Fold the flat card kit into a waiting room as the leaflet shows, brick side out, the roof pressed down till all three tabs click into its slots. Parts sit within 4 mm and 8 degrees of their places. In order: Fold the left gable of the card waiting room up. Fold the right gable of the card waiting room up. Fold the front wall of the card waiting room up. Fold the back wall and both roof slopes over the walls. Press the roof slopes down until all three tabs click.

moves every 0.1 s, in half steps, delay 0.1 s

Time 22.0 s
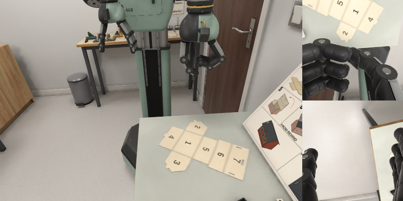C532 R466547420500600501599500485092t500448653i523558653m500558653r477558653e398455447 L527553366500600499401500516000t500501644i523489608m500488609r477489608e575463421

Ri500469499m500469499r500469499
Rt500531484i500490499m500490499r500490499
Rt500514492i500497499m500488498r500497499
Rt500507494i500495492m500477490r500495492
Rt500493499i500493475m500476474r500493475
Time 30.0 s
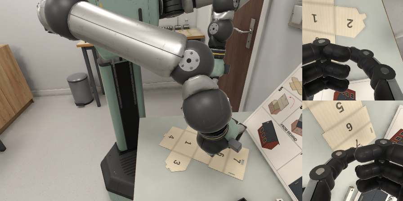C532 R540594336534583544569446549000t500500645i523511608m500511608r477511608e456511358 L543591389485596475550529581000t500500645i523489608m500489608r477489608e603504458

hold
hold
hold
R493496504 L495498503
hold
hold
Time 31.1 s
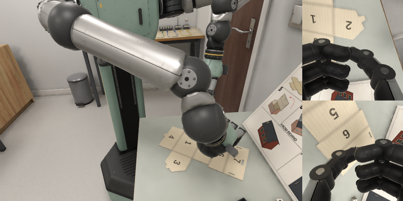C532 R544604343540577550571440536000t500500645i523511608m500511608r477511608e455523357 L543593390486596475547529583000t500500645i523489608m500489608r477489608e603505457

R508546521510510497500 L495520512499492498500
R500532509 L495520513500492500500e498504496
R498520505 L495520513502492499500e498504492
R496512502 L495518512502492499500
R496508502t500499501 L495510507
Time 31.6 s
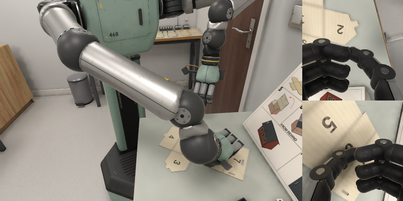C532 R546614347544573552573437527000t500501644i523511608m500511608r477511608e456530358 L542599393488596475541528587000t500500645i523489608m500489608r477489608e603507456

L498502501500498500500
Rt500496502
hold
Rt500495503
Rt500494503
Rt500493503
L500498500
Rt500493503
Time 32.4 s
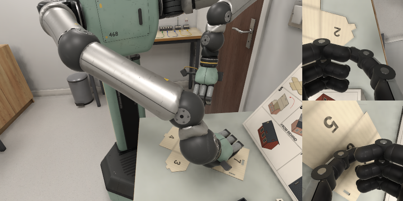C532 R546614346544573552573437527000t500502644i523511608m500511608r477511608e456531358 L542600394489596475539527588000t500500645i523489608m500489608r477489608e603508456

Rt500493503
Rt500492503
hold
Rt500492503 L487512502510512493500
Rt500492503 L468536507528534484500
R496508502502500499500t500492503 L457548508538542477500
L462544505535534476500
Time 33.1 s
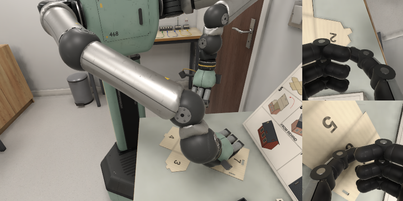C532 R546614347544573552573437527000t500501645i523511608m500511608r477511608e456531358 L538606395493599490555512583000t500500645i523489608m500489608r477489608e595507437

L478532500528520480500e427492398
Rt500491503 L490524494521508483500e429482419
L496516488513502487500e448484445
L500506487e474492475
L501500488
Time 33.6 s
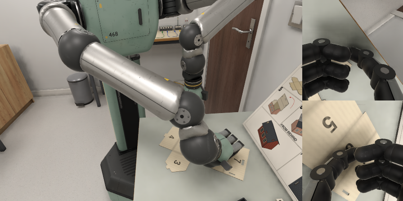C532 R546614346544573552573437527000t500501644i523511608m500511608r477511608e456531358 L534614394509599511565486574000t500500645i523489608m500489608r477489608e580504419

L502498490
Rt500490503 L502496490
L500492491
L501486493492498506500t500497499
Rt500490504 L502480499479496517500t500495498
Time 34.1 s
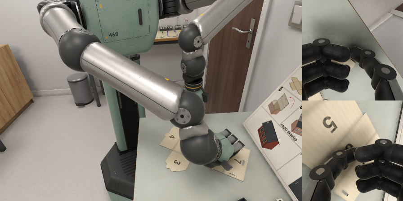C532 R546614346544573552572437527000t500501644i523511608m500511608r477511608e456531358 L534613392509599511565486574000t500503647i523489608m500489608r477489608e580503418

L503474501466496526500t500494497e585516599
L501468502458494532500t500493496e592524626
L499464494455490536500t500492496
L495460480453488537500t500492496
Rt500491504 L490462467452486533500
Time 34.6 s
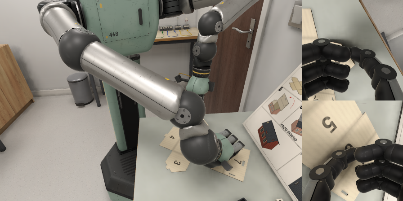C532 R546613346544573551573437527000t500500645i523511608m500511608r477511608e456531358 L534606392486597482560523577000t500503646i523489608m500489608r477489608e599507444

L483470466454488529500t500496498
L478480464461490528500t500501501
L476496461464492527500t500503502
L481510453476494523500
L488520444492496520500e495518471
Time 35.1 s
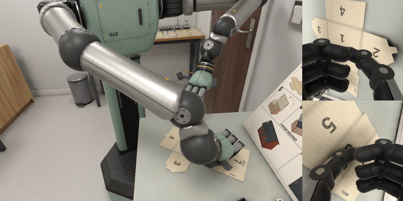C532 R546613346544573552573437527000t500500645i523511608m500511608r477511608e456531358 L530599381465577446540564565000t500498644i523489608m500489608r477489608e607520469

L492526439507498514500e491508442
L496532446518500509500e485504429
L499536458522502505500e483500430
L498532470520502499500e481494436
L496528479514502497500
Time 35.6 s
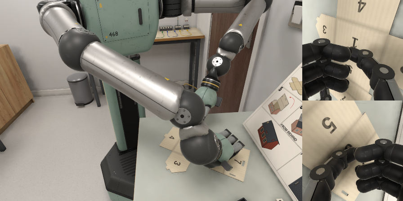C532 R546613346544573552573437527000t500500645i523511608m500511608r477511608e456530358 L528607367457576451532563571000t500499645i523489608m500489608r477489608e604522455

Rt500492503 L496524487509502496500
L495520494
hold
hold
L498500501t500501500
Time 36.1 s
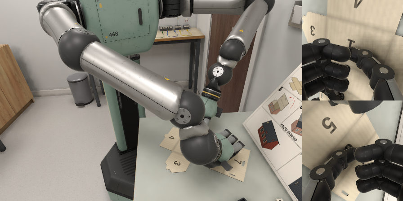C532 R546613346544573552573437527000t500500645i523511608m500511608r477511608e456530358 L527613364458581458534557575000t500499645i523489608m500489608r477489608e601523447

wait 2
Rt500492502 Lt500502501
hold
L499494503
L500486504
L503478505
L504476509
Rt500491504 L509476518t500500499
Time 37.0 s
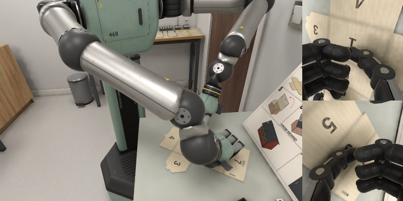C532 R546614346544573552573437527000t500500644i523511608m500511608r477511608e456530358 L528610365458581458534557575000t500500645i523489608m500489608r477489608e602521448

L514472529
L519472538
L521482539
L520494535t500500501
L515502530
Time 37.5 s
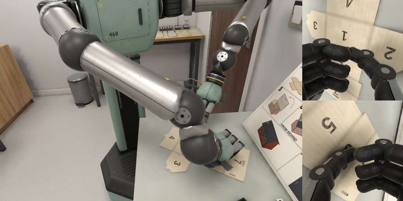C532 R546613346544573552573437527000t500500645i523511608m500511608r477511608e456530358 L533605373459581458534557575000t500500644i523489608m500489608r477489608e605519459

L508502521
L504502507
Rt500492503
L498500501
hold
L502490508503498496500
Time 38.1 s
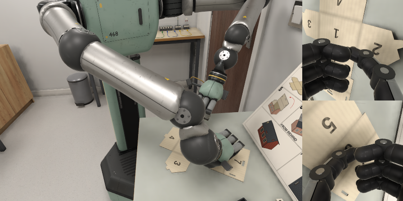C532 R546613346544573552573437527000t500500645i523511608m500511608r477511608e456530358 L535605377458581458534557575000t500500645i523489608m500489608r477489608e606519464

L506478517508498489500
L510470524510496484500e499466494
L512472528510496484500e496462493
L511480530512496483500e496470488
Rt500493503 L510490529512496483500
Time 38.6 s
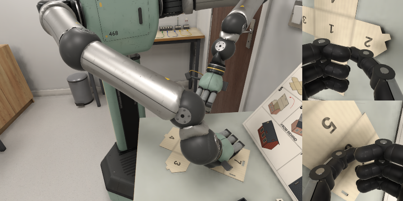C532 R546613346544573552573437527000t500500645i523511608m500511608r477511608e456530358 L538600382467586462537549579000t500500645i523489608m500489608r477489608e606513464

L511494526512496483500
L512498528513494482500
L512502528513494482500
L509506527513494485500
L508506521510496488500
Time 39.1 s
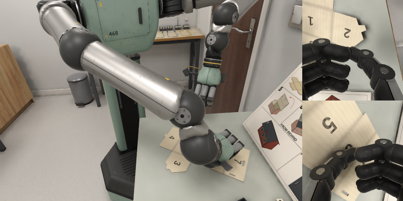C532 R546614346544573552573437527000t500500645i523511608m500511608r477511608e457530359 L541599390483594471540533586000t500500645i523489608m500489608r477489608e604508459

L503502510
L499500503501500497500
hold
hold
hold
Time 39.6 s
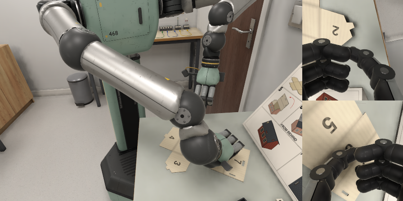C532 R546614346544573552573437527000t500500645i523511608m500511608r477511608e457530359 L543601393489596475540528588000t500500645i523489608m500489608r477489608e603507456

hold
L496500500
hold
Rt500493502
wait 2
Rt500493503 L478518511507522496500
L461538520514544493500e475500436
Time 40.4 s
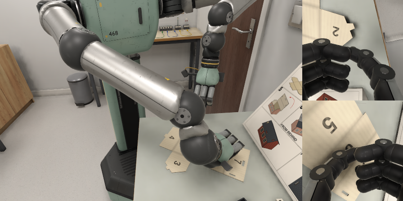C532 R546614346544573552573437527000t500501644i523511608m500511608r477511608e457530359 L543601393489596475540528587000t500500645i523489608m500489608r477489608e603507456

L462542514517540489500
L474534506514526488500
L487526500511514490500
L495520494510504493500
L500510487
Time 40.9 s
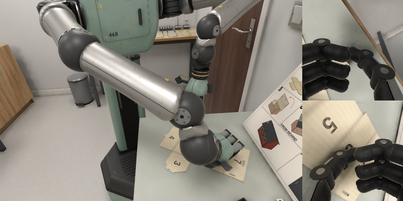C532 R546614346544573552573437527000t500501644i523511608m500511608r477511608e456531358 L535610396492599491565512575000t500500645i523489608m500489608r477489608e596507439

L501502484
L500490487492498506500
L500480491482498513500
L501472493474496520500t500499499
L498468492471492523500
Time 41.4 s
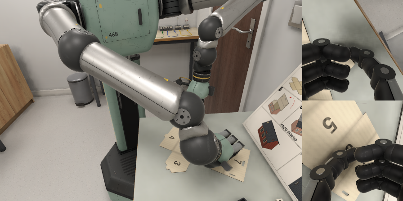C532 R546614346544573552573437527000t500501644i523511608m500511608r477511608e456531358 L535610392489599487564517575000t500502646i523489608m500489608r477489608e597508441

L496464482468488525500t500497498
L491462473466486526500t500496498
L487464464467486523500t500494497
L479474453467486523500t500494497e511526548
L474502426471488528500e504536509
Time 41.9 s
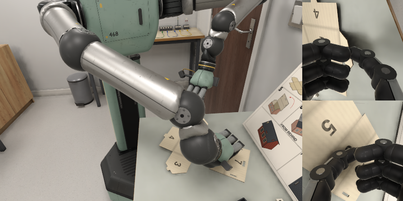C532 R546614346544573551573437527000t500501645i523511608m500511608r477511608e456531358 L533600388471587459549550571000t500501645i523489608m500489608r477489608e606515465

L472528407480494532500e497548475
L482538419496496524500t500501501e490532449
Rt500493503 L495536445512500512500
L497534462520502504500t500502502
L496530473518502500500
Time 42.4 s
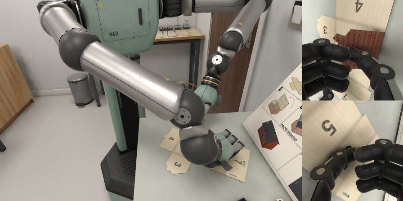C532 R546614346544573552573437527000t500501645i523511608m500511608r477511608e456530358 L528606368457576450533564569000t500498644i523489608m500489608r477489608e604522456

L494528483512500496500
L496524491505500497500
L496514497
L497508499501500497500
Lt500504502
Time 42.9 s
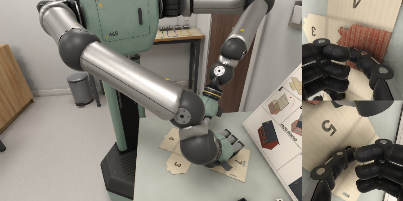C532 R546614346544573552573437527000t500501645i523511608m500511608r477511608e456531358 L528613364457580458534557575000t500497644i523489608m500489608r477489608e601523447

Lt500505502
Lt500506503
Lt500507503
Lt500508504
L499502498
Rt500492503 L501494502t500509504
L503486505t500509504
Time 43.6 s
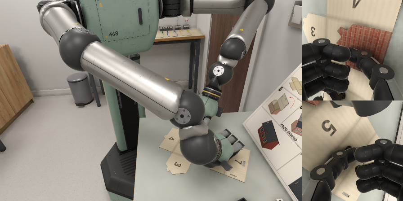C532 R546614346544573552573437527000t500501645i523511608m500511608r477511608e456531358 L527613364458581458535557575000t500497643i523489608m500489608r477489608e601522447

L503482510
L506478513t500502501
L512472523t500497499
L518468531t500495498
L520476537
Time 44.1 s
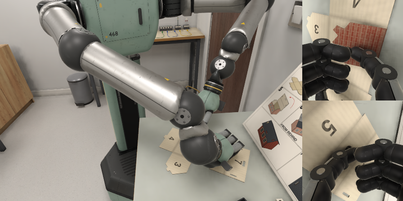C532 R546614346544573552573437527000t500501645i523511608m500511608r477511608e456530358 L530608367458581458534557575000t500504647i523489608m500489608r477489608e603520451

L520488537
L519498533e509494536
L513502527
L505502515
hold
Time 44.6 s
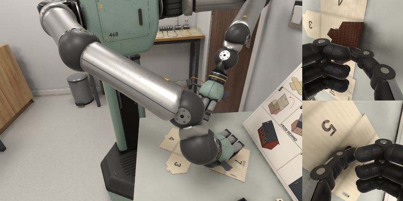C532 R546614346544573552573437527000t500501645i523511608m500511608r477511608e456531358 L535605376458581458534557575000t500500645i523489608m500489608r477489608e606518463

hold
hold
hold
R496496506 L517490494502498504500
R496482504t500491503 L534480488504496507500
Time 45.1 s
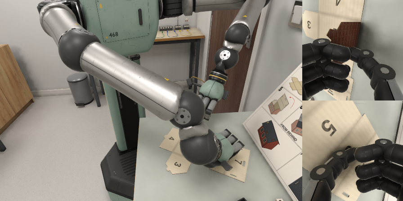C532 R546614346544573552573437527000t500500645i523511608m500511608r477511608e456531358 L536605376458581459534556575000t500500645i523489608m500489608r477489608e606518463

R492476502500498500500t500493502 L537480484504496509500
R485472496496496500500t500501500 L532484484504496509500
R466476486487490502500t500505498 L530490480504496509500
R449480474480484505500t500506498 L530498476504496509500
R438480466475480508500t500505498 L527506469503494510500
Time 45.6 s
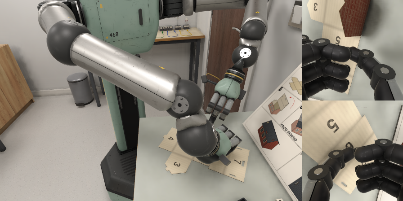C532 R541608344540577549572440535000t500496646i523511608m500511608r477511608e452525356 L546601371453579460526556579000t500500645i523489608m500489608r477489608e606518466

R434480466470476508500 L522510463499492512500
R425480466468468507500 L513516458497492513500e495512471
R420480468466464508500e479430499 L506518454495492513500
R422482474470470508500 L494520447495490513500
R430484481477480507500 L486524444497490513500
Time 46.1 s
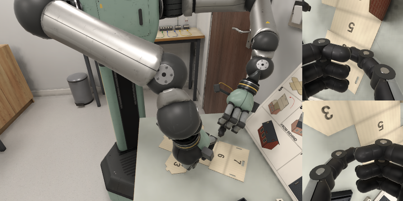C532 R522603334523592533561460568000t500500645i523511608m500511608r477511608e445509353 L550606359447572456514559580000t500500645i523489608m500489608r477489608e605520460

R440490487483490506500 L484526454498492510500
R449492492489498505500 L488526468497494508500
R458494501493500504500 L493526486
R467496505495500503500 L496522497
R479496504 L498512501
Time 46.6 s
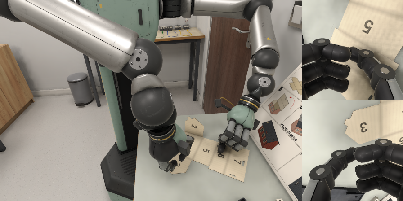C532 R508602331517596522558472577000t500500645i523511608m500511608r477511608e434499351 L548613350444567452505561579000t500500645i523489608m500489608r477489608e603528452

hold
L498502501
hold
Lt500502501
hold
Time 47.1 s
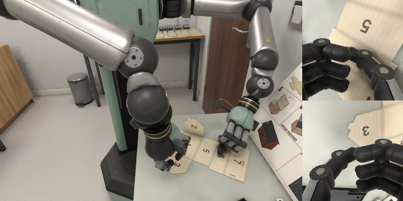C532 R506601331517596522558472577000t500500645i523511608m500511608r477511608e432498351 L548614350444567452505561579000t500499644i523489608m500489608r477489608e602528451

R498500501 Lt500503501
R500500500
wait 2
Lt500503502
Lt500504502
R488512508490488507500e513502503 L498504501
R472534525473466518500e525504505 L498508501
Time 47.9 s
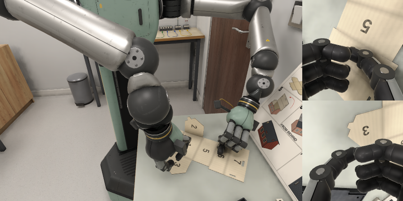C532 R506602331516596521557474578000t500500645i523511608m500511608r477511608e432498351 L548613350444567452505561579000t500499645i523489608m500489608r477489608e602528451

R469544533463458520500e529510505
R476542528462466519500e530506507 L499510503
R487534518467480514500
R499526512474492511500 Lt500505502
R508516507483498506500
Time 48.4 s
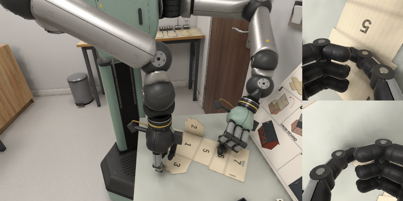C532 R501613337497599490535510593000t500500645i523511608m500511608r477511608e441499353 L547614350444567452505561579000t500498644i523489608m500489608r477489608e602528451

R511508508493500504500 Lt500506502
R510502506 L497508499
R507500505500500500500
R509498505 L496510500t500507503
R509496505 L496510500
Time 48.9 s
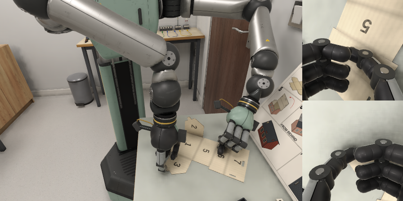C532 R502614338495599486534515593000t500498646i523511608m500511608r477511608e445499355 L548614350444567452505561579000t500499644i523489608m500489608r477489608e602528451

R508490503511502495500t500503499
R504482498531502487500 Lt500507503
R502474495547504479500t500506497
R500468496557508476500t500507497
R506466504558510473500t500508496
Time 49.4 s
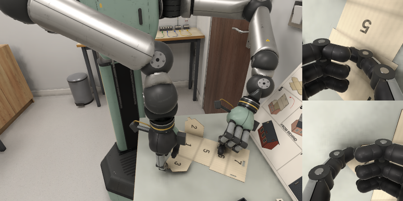C532 R503610338504599511537488592000t500496647i523511608m500511608r477511608e438501352 L548614350444568452505561579000t500499645i523489608m500489608r477489608e602528451

R514462511552512474500t500508496 Lt500508503
R521462521547512477500
R525468532540512478500t500508496
R526482539537510480500t500505498
R523500538536508482500t500502500
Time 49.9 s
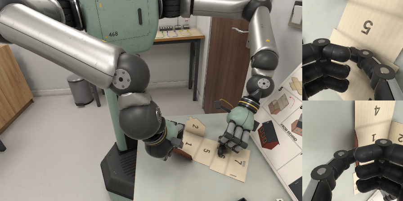C532 R508600343527583549540444573000t500504643i523511608m500511608r477511608e427509348 L548613349444567452505561579000t500499645i523489608m500489608r477489608e602528451

R529510537530506492500t500500501
R540516540520502504500t500498502
R546522540509500513500t500496502
R544532530499500521500
R536536522493498521500t500496501 L498510505t500509504
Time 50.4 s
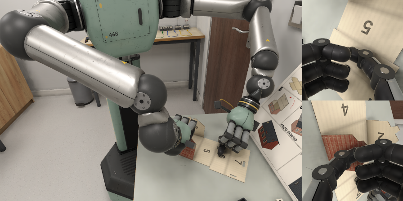C532 R518605354527573563543433560000t500503644i523511608m500511608r477511608e434518349 L548613349444567452505561579000t500499645i523489608m500489608r477489608e602528451

R526534516488498517500
R515530513490498512500
R505526511492498506500
R502518508 Lt500508503
hold
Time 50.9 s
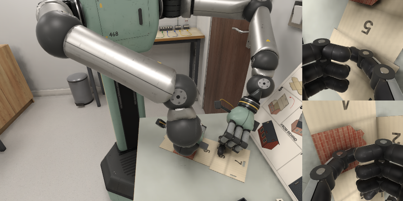C532 R523613357517581557550443566000t500502644i523511608m500511608r477511608e450520354 L548613349444567452505561579000t500500646i523489608m500489608r477489608e602528451

R500506504t500497502
Rt500496503
Rt500495503
Rt500494504 Lt500508502
Rt500493504
hold
R496496502t500492505
R494482496t500491505
R492476493
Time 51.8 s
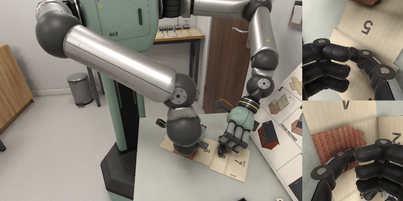C532 R523612357517581557550443566000t500501645i523511608m500511608r477511608e450520354 L548613349444567452505561579000t500499644i523489608m500489608r477489608e602528451

R495480494t500498501 Lt500509504
R490484489t500502498
R481476476t500504498
R476474465 Lt500509504
R474482461t500502499
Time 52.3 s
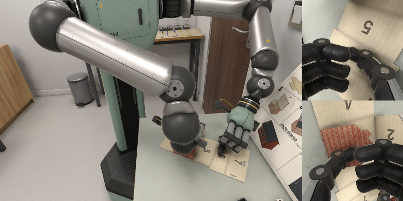C532 R521606352517581557550443566000t500498646i523511608m500511608r477511608e448516353 L548613349444567452505561579000t500500645i523489608m500489608r477489608e602528451

R477492467
R482500473 Lt500509503
R487502482
R491502491
hold
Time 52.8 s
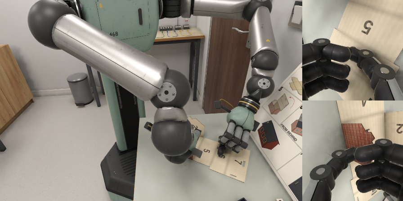C532 R516605344517580557550443566000t500500645i523511608m500511608r477511608e448515354 L548613349444567452505561579000t500500645i523489608m500489608r477489608e602528451

hold
hold
hold
R480492501493504499500 L498496505
R465486502487506497500e426472472 L496482506
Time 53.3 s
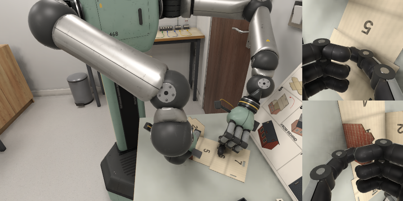C532 R516606344517581556550444566000t500500645i523511608m500511608r477511608e448515354 L548613349444567452505561579000t500500645i523489608m500489608r477489608e602528451

R456480506484510495500e403474472 L491476504501502502500
R455482518483516497500 L485476505500508504500t500499499
R455482527484524499500 L470482508503524510500t500494498
R454486538482532500500 L455488509507536514500t500493497
R454488547483540502500 L448494508510538515500t500494498
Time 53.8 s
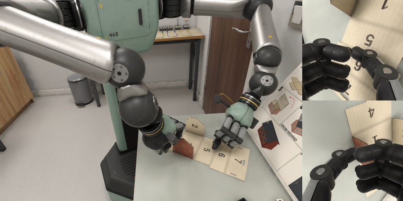C532 R505601348526588539560453565000t500500645i523511608m500511608r477511608e421510347 L543609351435565461512560579000t500505647i523489608m500489608r477489608e602527450

R458488554484546504500 L443498511510536515500
R469492554487548506500 L441504511509534513500
R483496551491544509500e486494503 L445510511507530510500e462502436
R495498549495542512500 L463514507505520506500
R506498553495542513500 L481514503502510504500
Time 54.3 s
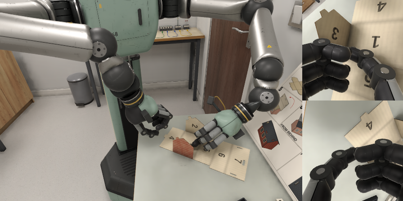C532 R497600361532594515585465540000t500500645i523511608m500511608r477511608e402510347 L528610354420558489530556577000t500500645i523489608m500489608r477489608e594527434

R514500556495540513500 L493518504501504502500
R518502554496536511500 L499518503
R511500535499522507500 L499510503
R502500513501508502500
R498500501500502500500
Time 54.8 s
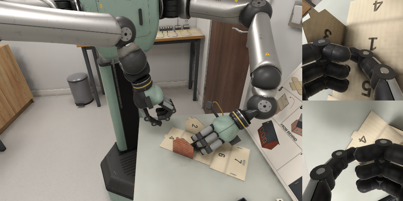C532 R500600372526597503596474514000t500500645i523511608m500511608r477511608e414508347 L527614354418557492532556577000t500500645i523489608m500489608r477489608e591529430

hold
R499504503499500503500 L499500503
R504526513497500517500 L499504503
R509550522496500529500 L499506503
R511554522496500529500 L499508503t500501501
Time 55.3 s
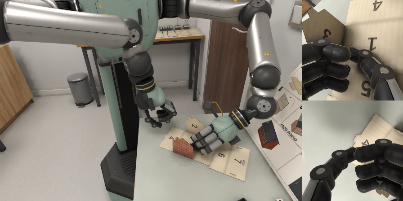C532 R500604374518598502597482514000t500500645i523511608m500511608r477511608e420509347 L526614354419558492532555577000t500499644i523489608m500489608r477489608e591530430

R507544514496500520500e572512514 L498508501t500502501
R504532504498500510500 Lt500504502
R504522498
R506512495 Lt500505502
R510504493 Lt500506502
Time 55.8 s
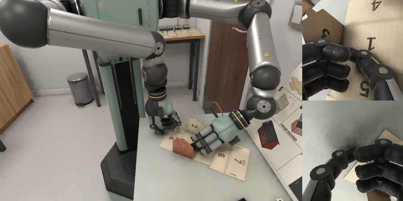C532 R502614376505600501599495514000t500501645i523511608m500511608r477511608e436512349 L526614355419558492532555577000t500497644i523489608m500489608r477489608e591530430

R512502492
R510500493 L496508502t500506502
R508498494t500499501 Lt500507503
R505494493498500496500
R503488492501500488500 Lt500508503
